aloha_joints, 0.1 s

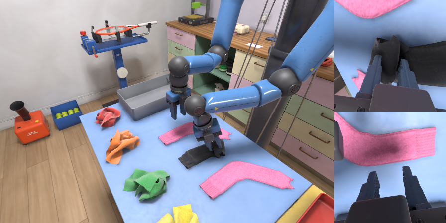R joints -16 9 98 0 -107 -74, 472 -100 102, 0 0 -100, 100 0 0, 40. L joints -23 17 71 -5 -112 78, 426 84 35, -34 23 -91, 75 -52 -41, 28. Torso joints 757. Base. Camera 850 402 607, -42 -66 -62, -83 56 -3
[-0.410, 0.302, 1.240, -0.084, -1.955, 1.364, 0.30, -0.286, 0.160, 1.705, 0.004, -1.866, -1.287, 0.42, 0.757, 0.000, 0.000, 0.000]

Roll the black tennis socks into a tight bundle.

[-0.406, 0.288, 1.326, -0.068, -1.961, 1.389, 0.34, -0.287, 0.159, 1.707, 0.003, -1.867, -1.286, 0.42, 0.757, 0.000, 0.000, 0.000]
